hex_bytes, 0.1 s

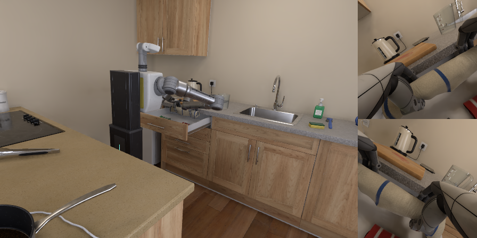R 150 521 1978, 3 97 25, 59 -22 78, 30, tips 14 24 134, 25 71 136, 7 70 135, -11 71 132. L 10 521 2086, 23 97 10, -59 22 -77, 30, tips 15 -27 134, 25 -73 135, 7 -72 135, -11 -73 132. Base. Camera 1400, 1 28 96, 100 -4 0

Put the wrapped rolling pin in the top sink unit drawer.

7FD80F84D7EC7FA7FAD8F8008008008008008008008008008008008007EA7F7856800800800DB9800800800800800800800800800800800800800800800
